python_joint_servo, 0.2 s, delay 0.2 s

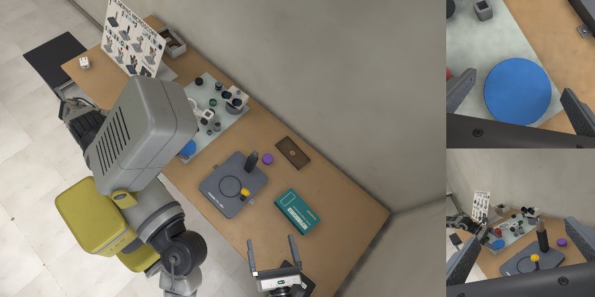R joints 122 140 -113 122 -29 73 -77, 253 -348 360, 55 83 -7, 83 -56 -1, 110. L joints -8 55 -36 124 -156 44 18, 337 179 38, 50 -36 -79, -59 -81 0, 110. Torso joints 454. Base. Camera 45 -296 1170, 33 28 -90, 75 -65 7
right.servo_j([2.121, 2.449, -1.977, 2.128, -0.503, 1.271, -1.344])
right.gripper.move(0.110)
left.servo_j([-0.141, 0.956, -0.632, 2.173, -2.725, 0.770, 0.318])
left.gripper.move(0.110)
torso.move(0.454)
base.move(0.000, 0.000, 0.000)

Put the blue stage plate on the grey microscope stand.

left.servo_j([-0.138, 0.947, -0.639, 2.155, -2.724, 0.759, 0.310])
